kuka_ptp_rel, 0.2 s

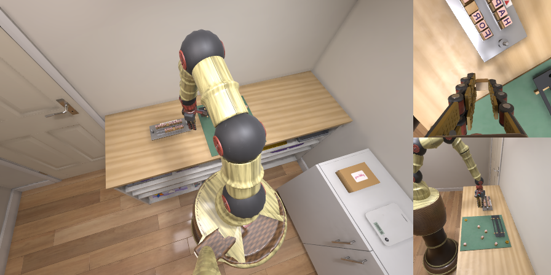R joints 15 26 37 94 -8 21 -48, 545 -152 99, 3 -6 -100, 63 -77 6, 21. Torso joints 402. Base. Camera 30 149 1015, 38 -30 -88, -62 -79 0

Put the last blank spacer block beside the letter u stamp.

PTP_REL {A1 -5.34, A2 2.03, A3 -1.23, A4 -2.86, A5 0.06, A6 1.60, A7 -2.35}
GRIP(16.6)
